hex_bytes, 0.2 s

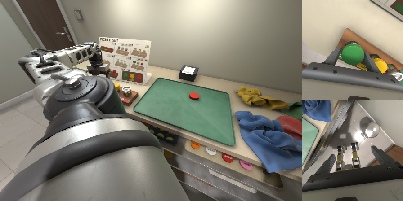R 367 122 -69, 0 100 0, 46 0 -89, 110. L -310 373 591, 0 100 -1, 99 0 -11, 69. Base. Head 63 42. Camera 438, 0 67 75, 100 0 0

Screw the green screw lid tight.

8008008008008008000007FF7F88007F27F92BD5E6800800800800800
